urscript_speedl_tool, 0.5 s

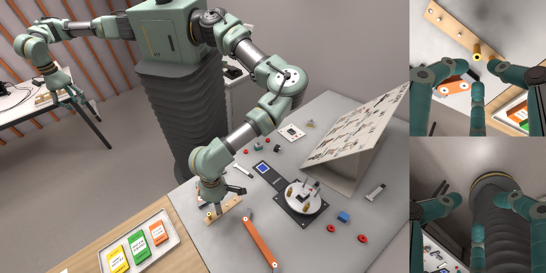R -644 411 674, 0 100 0, 45 0 89, 44, tips 0 -30 146, 26 15 146, -26 15 146. L -50 622 275, 0 100 -1, 22 -1 -98, 27, tips 0 22 146, 18 -10 146, -18 -10 146. Base. Camera 725, -10 72 69, 99 14 0

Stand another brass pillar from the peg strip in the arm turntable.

speedl(in_tool([0.000, 0.000, 0.000, 0.00, 0.00, 0.00]), a=5) # right
rq_move(176) # right
set_thumb([0.000, 0.000, 0.000]) # right
set_index([0.000, 0.000, 0.000]) # right
set_middle([0.000, 0.000, 0.000]) # right
speedl(in_tool([0.001, -0.001, 0.038, 0.02, 0.01, 0.00]), a=5) # left
rq_move(207) # left
set_thumb([0.000, 0.000, 0.000]) # left
set_index([0.000, 0.000, 0.000]) # left
set_middle([0.000, 0.000, 0.000]) # left
set_base([0.000, 0.000, 0.000])
